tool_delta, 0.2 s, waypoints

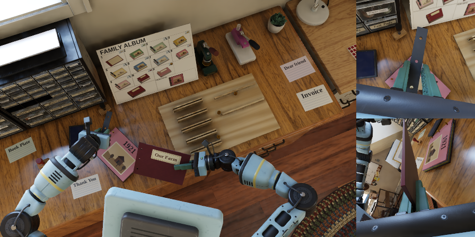R -6 1305 238, -97 21 -7, 10 71 69, 4. L -308 1242 369, 11 82 56, 98 0 -18, 23. Base. Camera 1435, 0 95 32, 100 0 0

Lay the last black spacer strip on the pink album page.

R499497512499505509496 L491484511495500507494 B500500500
